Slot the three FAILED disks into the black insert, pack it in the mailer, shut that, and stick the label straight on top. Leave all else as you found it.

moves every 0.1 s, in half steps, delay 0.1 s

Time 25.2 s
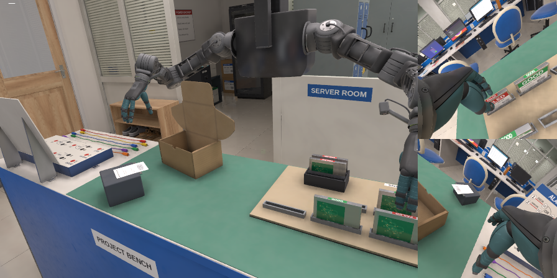C522 R422576523499600501444500417096t515488623i521606624m504606625r487607622e444555629 L592592366500600502556499583017t515469625i524438626m506437625r490460565e645545468

hold
L504502500
hold
hold
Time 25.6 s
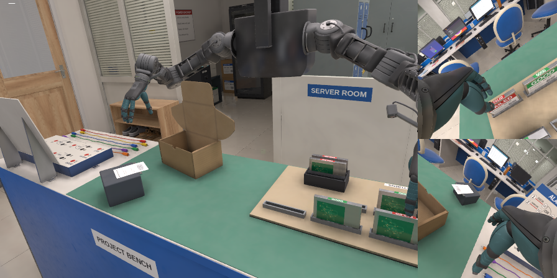C522 R422576523500600501444500417096t515488623i521606624m504606625r487607622e444555629 L593592363501600502557498582017t515469625i524438626m506437625r490460565e638544465

hold
L489512507t500504500i500496500m500496500
L480526514
L482534514
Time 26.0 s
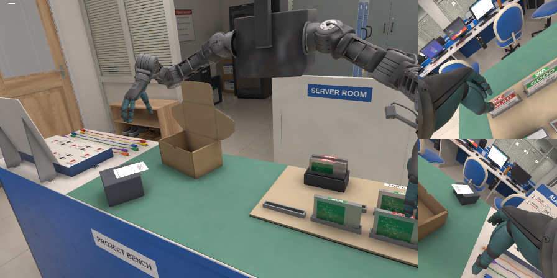C522 R422576523500600501444500417096t515488623i521606624m504606625r487607622e444555629 L591593364501600502556498583020t515471625i524436626m506436625r490460565e638544465

L491530509
L498526502
L500524500
L500518500
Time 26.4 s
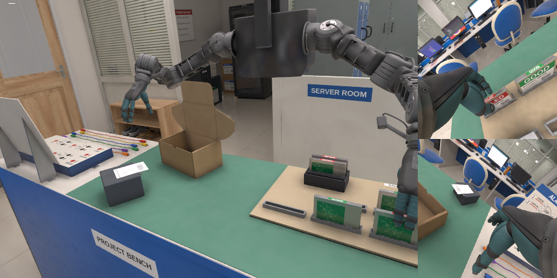C522 R422576523500600501444500417096t515488623i521606624m504606625r487607622e444555629 L590599365501600502556498583024t515473625i524434626m506433625r490460565e638547466

hold
hold
hold
Lt500492500i500506500m500505500
hold
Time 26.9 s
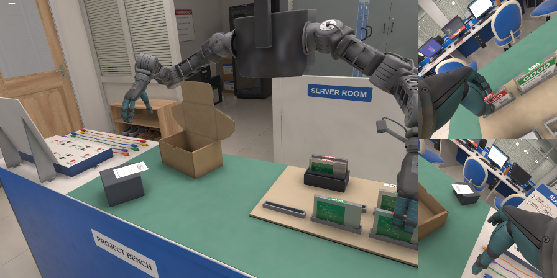C522 R422576523500600501444500417096t515488623i521606624m504606625r487607622e444555629 L589601365501600502556498583024t515473625i524434626m506433625r490460565e638548466

Lt500492500i500506500m500505500
Lt500495500i500506500m500506500
Lm500505500
Lt500495498i499503499m500502499
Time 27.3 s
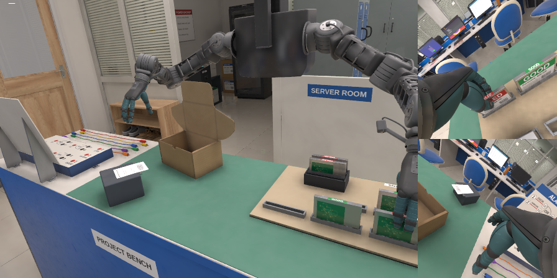C522 R421576523500600501444500417096t515488623i521606624m504606625r487607622e444555629 L589601365501600502556498583009t515465625i524441626m506440626r490460565e638548466

Lt501490496i499503498m500502498r500499498
Lt501492497m500501498r500500497
Lt501493498m500502499
Lt501490497i499506498m500505498r500500497
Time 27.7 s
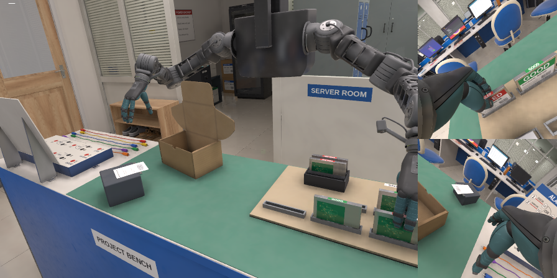C522 R421576523500600501444500417096t515488623i521606624m504606625r487607622e444555629 L590601365501600502556498583006t515462624i524441625m506441625r490460564e638548466

L500490500t502484494i498509497m499507497r500500497
L500476500
L500448498r500500497
L500416498t501486495e517466494
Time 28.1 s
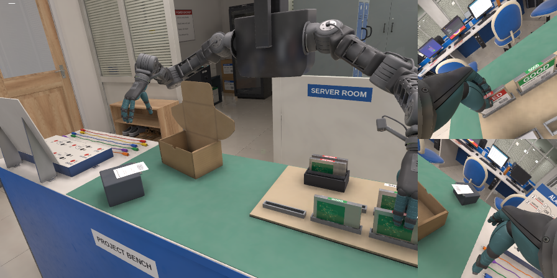C522 R421576523500600501444500417096t515488623i521606624m504606625r487607622e444555629 L589599365501600502556498583005t515462624i524442625m506442625r490460560e638547466

L499398508r500499497
L495400526
L486430553500500500500
L478468582i499508497r500499499
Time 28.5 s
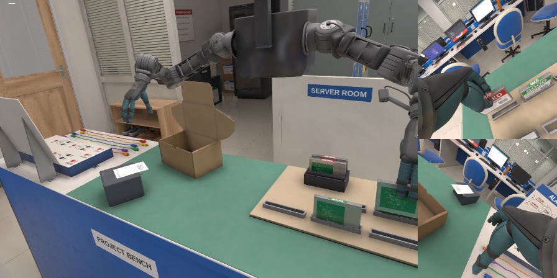C522 R422576522500600501444500417096t515488623i521606624m504606625r487607622e444555629 L589581367501600501556498583005t515462624i524442625m506442625r490459557e643541466

L471496603
L471504609t502487496m500506498r499499499
L469504607r499499499
L469504607i498507498
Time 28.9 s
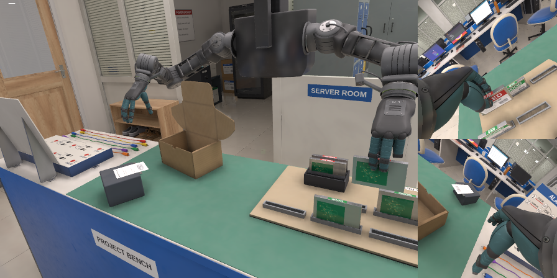C522 R422576523500600501444500417096t515488623i521606624m504606625r487607622e444555629 L584577386501600501556499583005t515462624i524442625m506442625r490458556e657540472

L469504609r500499500
L471504609t501489496i499506498m500505498
L469504607t501490497m500504498
L469502607t501491497i499505498
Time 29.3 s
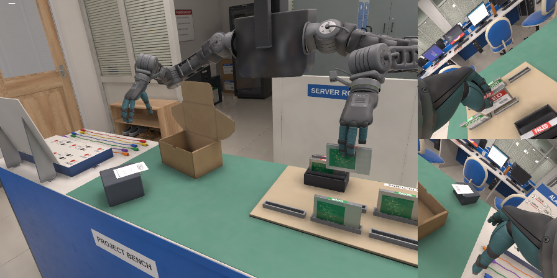C522 R422576523500600501444500417096t515488623i521606624m504606625r487607622e444555629 L578578408501600501556499583005t515462624i524442625m506442625r489457556e667537477

L476502584t501491497
L488502545t501492497m500503498
hold
L500498498500500500500t501491497m500504498
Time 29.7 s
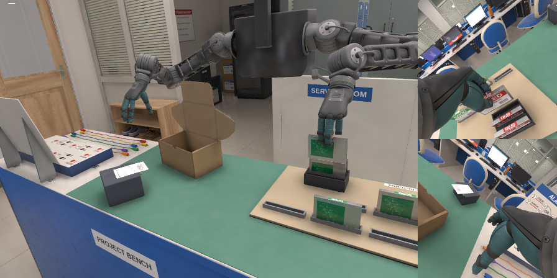C522 R421576523500600501444500417096t515488623i521606624m504606625r487607622e444555629 L573579424501600501556499583005t514462624i524442625m506441625r490457556e671534480

Lt502488496i499506498m500505498
Lt502486496i499507498m499506498
L500502500t502486495
L500518500500494502500
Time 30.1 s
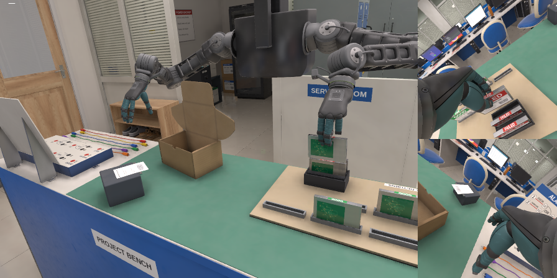C522 R422576523500600501444500417096t515488623i521606624m504606625r487607622e444555629 L573579424501600501556499583005t515462624i524442625m506441625r490457556e671534480

L500536502498490504500t502488495
L502546502t502489496
L502544500t501490497i499506498m500505498e504498502
L502528498e500498500
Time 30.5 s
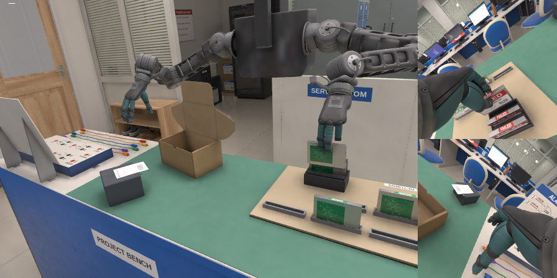C522 R421576523500600501444500417096t515488623i521606624m504606625r487607622e444555629 L573585425499600500553500585005t515462624i524442625m506442625r490457556e671536481

hold
hold
L500500500m500504498
Lt502490497i499505498
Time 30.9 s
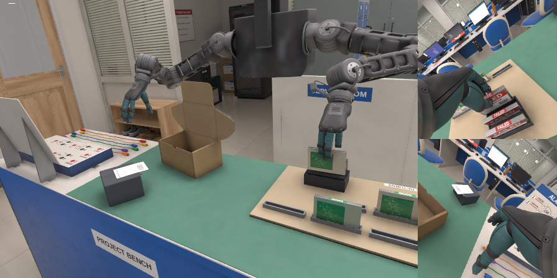C522 R421576523500600501444500417096t515488623i521606624m504606625r487607622e444555629 L573588424499600500553500585005t514462624i524442625m506442625r490457556e671535481

L500502500494500497500t501491497
L495504505487500488500
L491506509482500482500
L485506510481500477500
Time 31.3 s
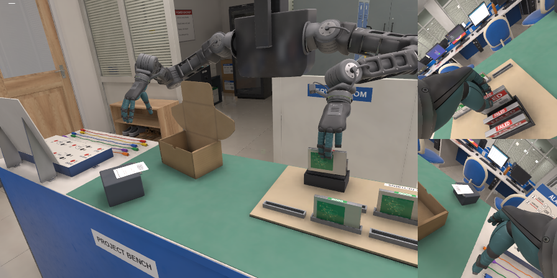C522 R422576523500600501444500417096t515488623i521606624m504606625r487607622e444555629 L573589424502600496553502585005t514462624i524442625m506442625r490457556e671536480

L487508506484500482500t502490497
L491514505
L500516500504500502500
L504512498514500518500
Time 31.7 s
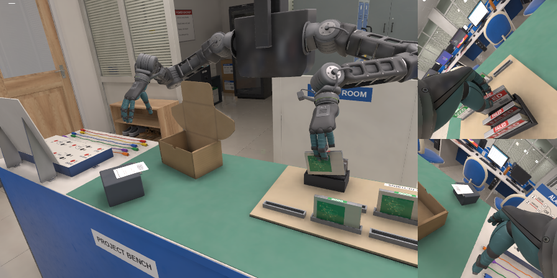C522 R421576523500600501444500417096t515488623i521606624m504606625r487607622e444555629 L571591426513598486553505585005t515462624i524443625m506441625r490457556e666541478

L507506495519500526500
L511506493519500528500
L509508493515500522500
L506512497508500513500
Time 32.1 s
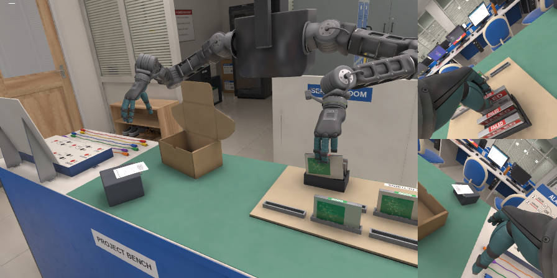C522 R422576523500600501445500417096t515488623i521606624m504606625r487607622e444555629 L572593425499600497553503585005t515462624i524442625m506442625r490457556e670538481

L502516498
L500522500498500500500
L500522500497500496500
L500522500495500493500
